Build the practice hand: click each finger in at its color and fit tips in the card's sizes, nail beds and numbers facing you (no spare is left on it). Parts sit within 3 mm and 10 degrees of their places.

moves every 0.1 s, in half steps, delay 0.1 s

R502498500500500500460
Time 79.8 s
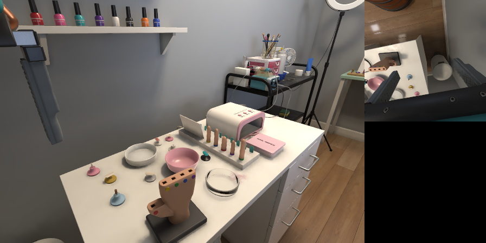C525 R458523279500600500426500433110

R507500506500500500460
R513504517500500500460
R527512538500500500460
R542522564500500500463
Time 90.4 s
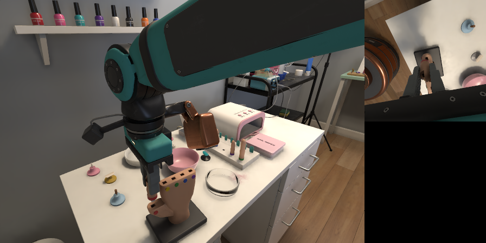C525 R483573324500600500445500583018

R502526502
R502524498
R502518498
R502512498
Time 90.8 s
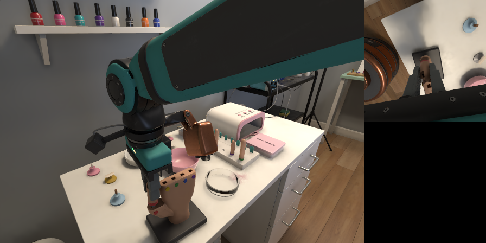C525 R483577324500600500445500584019

hold
hold
hold
R502506498
R502514498
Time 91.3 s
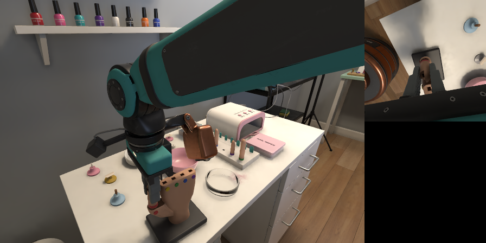C525 R483579324500600500445500584018

R502520498
R502524500
R500526500
hold
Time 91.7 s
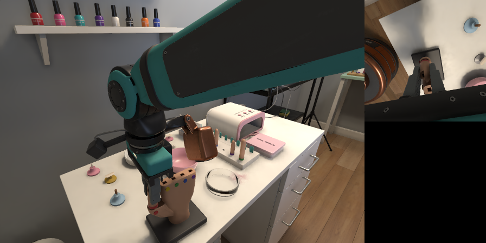C525 R483579324500600500445500584018

R502524498
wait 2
R502516498
R502508498
R502500498
R502494498
R502492498
hold
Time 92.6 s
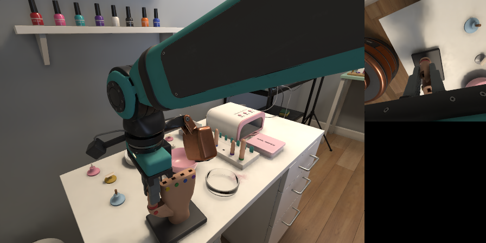C525 R483580324500600500445500584018

hold
R502496498
hold
hold
hold
R502498498
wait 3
R502498498500500500514
hold
hold
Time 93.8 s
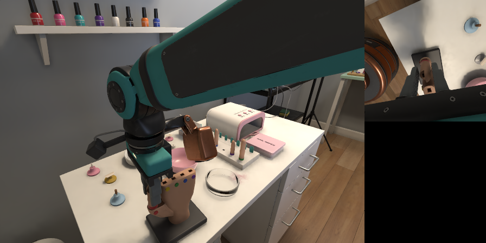C525 R483580324500600500445500584032

R500498500
hold
hold
hold
R502482498
